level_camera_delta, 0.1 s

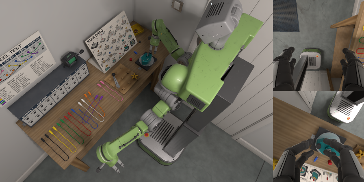R 187 1194 1004, 0 100 0, -22 0 -97, 26, tips 18 -21 147, 18 21 147, -18 22 147, -18 -21 147. L -94 1157 166, 0 100 1, -79 -1 62, 126, tips 18 74 147, 18 -74 147, -18 -74 147, -18 74 147. Base. Camera 1309, 4 88 47, 100 -4 0

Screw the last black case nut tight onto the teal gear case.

R492474518500519500501i500500500m500500500r500500500 L500500500
